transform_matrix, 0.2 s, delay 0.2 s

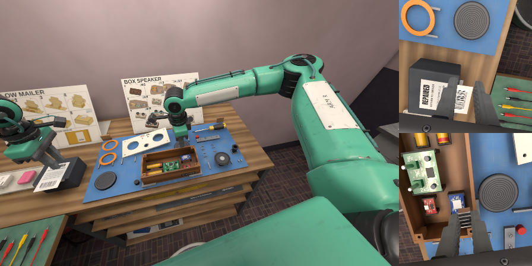R 543 -78 124, 1 0 -100, 100 -3 1, 15. L 537 343 180, -1 0 -100, -100 8 1, 22. Base. Camera 133 -25 577, 68 -23 -70, -32 -95 0
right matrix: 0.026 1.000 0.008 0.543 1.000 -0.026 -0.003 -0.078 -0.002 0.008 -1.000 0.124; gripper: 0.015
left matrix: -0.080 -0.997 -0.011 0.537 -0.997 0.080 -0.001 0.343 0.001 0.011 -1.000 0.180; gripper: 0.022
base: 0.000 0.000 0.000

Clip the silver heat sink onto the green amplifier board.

right matrix: 0.075 0.997 0.011 0.500 0.997 -0.075 -0.002 -0.018 -0.001 0.011 -1.000 0.119; gripper: 0.000
left matrix: -0.080 -0.997 -0.010 0.538 -0.997 0.080 0.000 0.343 0.001 0.010 -1.000 0.181
